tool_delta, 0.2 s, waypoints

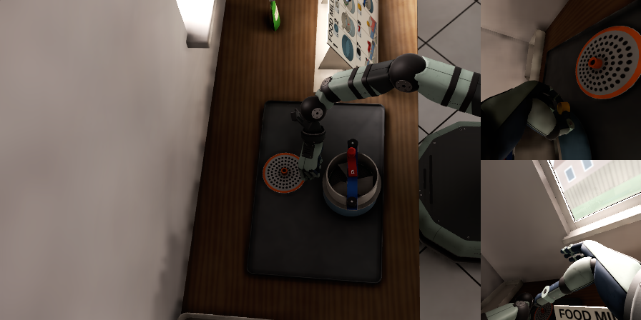R 61 1309 1061, -24 20 -95, -97 -8 23, 81, tips 13 -10 103, 18 89 104, 3 90 105, -11 90 102. L 2 1629 705, 31 93 -17, 50 -1 87, 7, tips 14 -24 91, 16 -51 92, 5 -37 57, -8 -34 51. Base. Camera 2463, -12 90 42, 99 13 0

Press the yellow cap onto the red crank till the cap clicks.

R500500500 L479500456505504518493t502484491i502515491m500500498r500500498 B500500500
